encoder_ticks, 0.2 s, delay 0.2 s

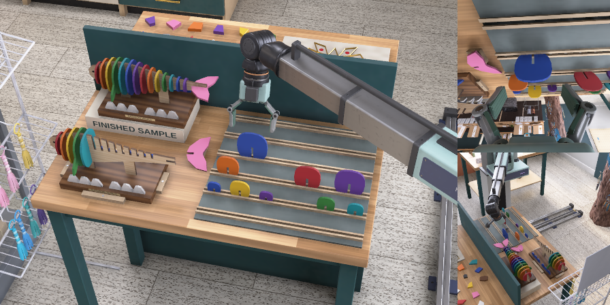R joints 34 91 186 185 19 -103 -121, 741 -375 116, 0 38 -93, -100 0 0, 96. Torso joints 654. Base. Camera 412 955 1384, 20 -68 -70, -97 -25 -4
2431,3079,186,185,2261,878,666,96,654,0,0,2048

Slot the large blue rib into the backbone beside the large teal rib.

2431,3058,186,185,2259,899,660,96,654,0,0,2048
